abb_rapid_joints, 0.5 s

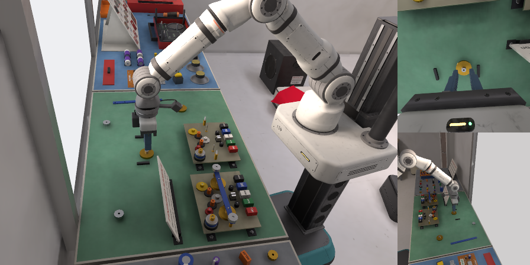R joints 8 45 89 0 47 3, 655 -81 52, -1 0 -100, 18 98 -1, 26. Torso joints 531. Base. Camera 852 659 730, -35 -69 -63, -92 37 10
MoveAbsJ [7.7,45.3,88.7,-0.3,46.8,3.0], vmax, fine, tool0;
g_MoveTo 26.4;
Set_torso [531.0];
Set_base [0.0,0.0,0.0];

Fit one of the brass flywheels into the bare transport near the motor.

MoveAbsJ [7.6,46.3,88.1,-0.3,46.0,3.0], vmax, fine, tool0;
